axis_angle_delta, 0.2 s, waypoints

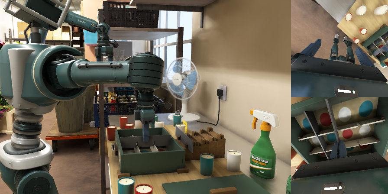R 336 -290 90, 0 1 -100, -46 -89 -1, 3. L 395 138 332, 0 0 -100, 0 -100 0, 110. Base. Camera -235 -1016 407, 61 78 -16, 79 -62 1

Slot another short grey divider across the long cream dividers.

right position: 0.0 0.0 -0.8; rotation: 0.90 0.33 0.27 0.2; gripper: 0.0
left position: 0.0 0.0 0.0
